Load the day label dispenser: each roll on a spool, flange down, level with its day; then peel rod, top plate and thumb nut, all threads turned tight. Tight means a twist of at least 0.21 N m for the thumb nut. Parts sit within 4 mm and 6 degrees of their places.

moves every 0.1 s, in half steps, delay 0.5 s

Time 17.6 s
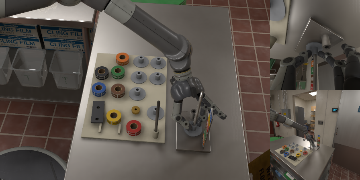C551 R554773430525584451591496541019t500478675i530594676m500520677r470603673e451671488

Rt500496500i500504498m500503500r500501499
Ri500515492r500511492
R500494500t500498500i500520489m500502500r500517488
R497468506i500520488r500516489
R490444519t500499500i500516489r500518486e481464530
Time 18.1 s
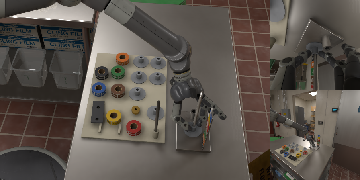C551 R554773430526584452591496541024t500476676i530594676m500523678r470603674e451671488

R475452552i500511492r500511491
R456476580500498500500t500495500i500507494m500505500r500509493
R438488582498490500500t500487500m500513500
R423494575498480500500t500484500m500516500
R414496564500476502500i500503497r500502498
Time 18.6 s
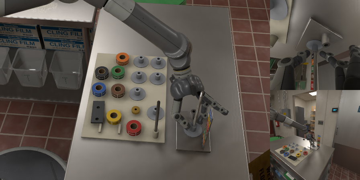C551 R554770431526584452591496542031t500472676i530613666m500526678r470612667e450669489

R410498560500476502500e429436551
R410498558500474502500e432436542
R408498558500474502500
R408498556500474500500i500504496
R409500554500474500500
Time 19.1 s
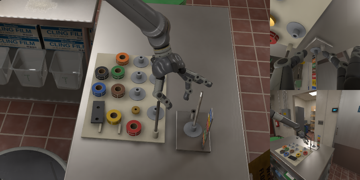C551 R537763451532583455585495552055t500460676i530622659m500539678r470624658e436657506

R408498556500474502500
R410498558500476502500
R410498556500476502500
R410498556500474500500
R410500556500474500500
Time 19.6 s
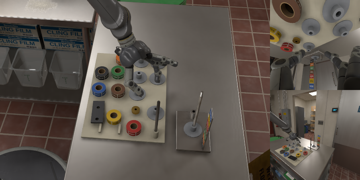C551 R514762466542583464571495570064t500455676i530622659m500542678r470624657e417637516

R411502554500474502500
R419512551500478502500
R431522546500486500500e467500511
R451524531500492500500e475510514
R472520517e481514514
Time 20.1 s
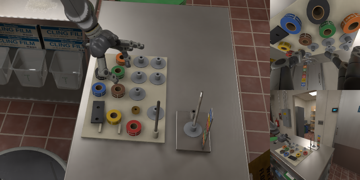C551 R486761483550583477548495587064t500455676i530622659m500543678r470624657e404620515

R487512507e493510507
Re500502502
hold
hold
R500518500
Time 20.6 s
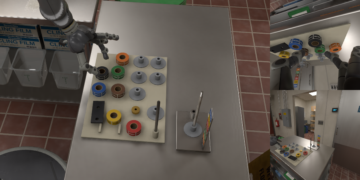C551 R467765495553583485534495594064t500455676i530622659m500543678r470624657e393617517

R500536500
R500538498502500500500
R500530500t500504500i500503498m500496500
R500520500t500505500m500495500
R500512500
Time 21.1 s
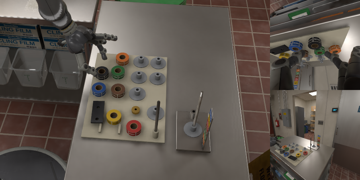C551 R466767495553584485535495594064t500455676i530622659m500543678r470624657e392618518

Rt500505500m500495500
R500502498t500505500m500495500
Rt500505500m500495500
Rt500505500m500495500
R500484500t500501500m500497500
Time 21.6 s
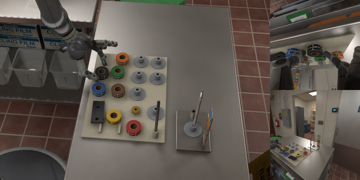C551 R466775495553584486535494594058t500458676i530624658m500539678r470624657e397625520

R500466500t500504499i500496503m500492498r500496503
R500450500t500508498i500493506m500487497r500493506
R500440500i500492506m500486497r500492506
R500448500t500510498i500492506m500486497r500492506
R500464500i500492506r500492506
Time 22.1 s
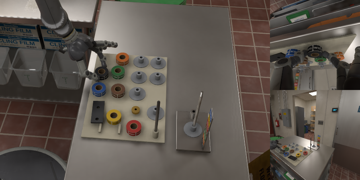C551 R466775495552584486535494594049t500463676i530625657m500535678r470624657e398625520

R500482500i500492505r500492505
Ri500492505r500492505
Ri500492505r500492505
Ri500492505r500492505
R504498498i500492504r500492504
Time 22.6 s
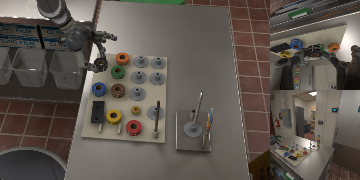C551 R466762495552584486535494594047t500463676i530615664m500534678r470615664e392614516

R524484482500504500500i500492504r500491504
R545470466500508500500i500493504r500493504
R563460452500512500500
R572454445500514500500
R574450445500514500500
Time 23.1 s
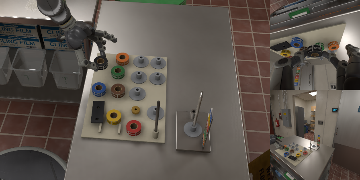C551 R466761495553584486535494594047t500463676i530605671m500534678r470604671e390613516

R574450445498514500500
R574450443498514500500
R576450443500514498500
R576452445500512498500
R574452443498512498500e527504489
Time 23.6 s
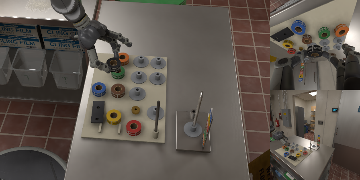C551 R481751484551584481544494590047t500464676i530595676m500534678r470595676e397608511

R574450445498514498500e527510493
R574450445500514500500e531512491
R574452443500512500500e535514489
R576452443500512498500
R576452445500514498500
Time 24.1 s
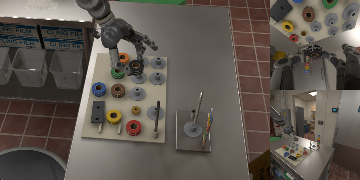C551 R503737468548584474555495584047t500464676i530595676m500534678r470595677e406605505

R576454443498514498500
R578460441498514498500
R578466441500512498500
R578476441500512498500
R572486445500512498500
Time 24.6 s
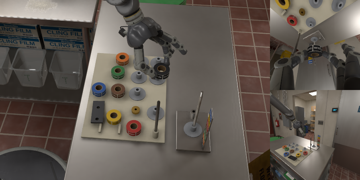C551 R524723453545583468565494576047t500464676i530595676m500534678r470595677e415608502

R556500457500508500500e551540475
R539510472500504498500
R519522486500502498500
R504536496
R498558502496500496500
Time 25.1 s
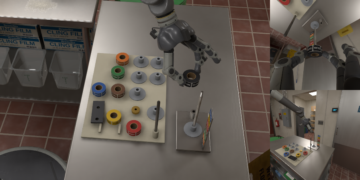C551 R546714436540583461575495566047t500464676i530595676m500534678r470595677e431616495

R498578504495500493500
R497594506493500493500
R496602504491500493500e508576525
R496606504491498493500e506590527
R496606504493498493500e504594522
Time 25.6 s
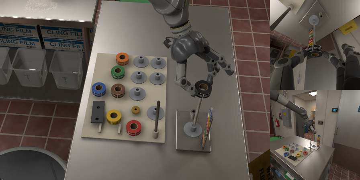C551 R553719431539583460577495564047t500464676i530595676m500534678r470595677e440625491

R498596504493498493500
R498586504493498493500
R498564502
R498538502498500496500
R498516502
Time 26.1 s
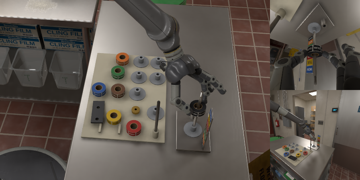C551 R552748432544577454577495564047t500464676i530595676m500534678r470595677e442644497

hold
R500500502
hold
hold
R500502500500498502500
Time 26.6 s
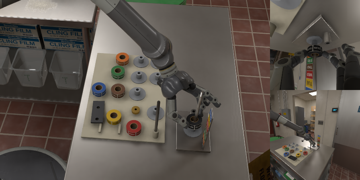C551 R552766432547573450577494564047t500464676i530595676m500534678r470595677e442663500

R498506500
R500508498
R500506498
R502502498502500502500
R502502496504500504500
R503504494507500507500
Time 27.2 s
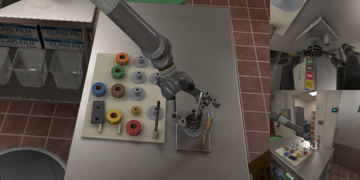C551 R552767432547573451576494565047t500464676i530595676m500534678r470595677e442664500

R503506494511500509500
R502506496513500509500
R502508498511500509500
R502508498507500507500
R500508498506500505500
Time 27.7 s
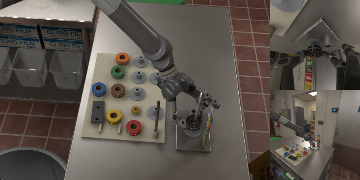C551 R552768432546575452576495565047t500464676i530595676m500534678r470595677e444664498

R500510500
R500510500
R500510500
R500510500t500507499m500489498
Rt500502499m500496499
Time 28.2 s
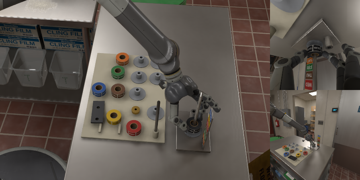C551 R553770431540582459576495564047t500464676i530595676m500534678r470595677e450658490

R500498500t500499500m500501500
Rt500498500m500502500
Rt500497500m500503500
Rt500496500m500504500
Rt500496500
